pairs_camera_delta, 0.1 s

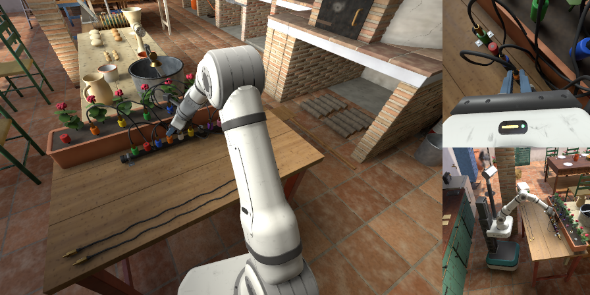R -219 -68 852, -59 50 64, 15 -71 69, 13. Base. Camera 1446, 0 -70 -71

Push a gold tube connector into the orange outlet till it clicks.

position x=-1 y=+5 z=+5 rotation rx=+0.0 ry=+0.1 rz=-0.2 grip=-13 | base forward=+0 left=+0 turn_left=+0.0
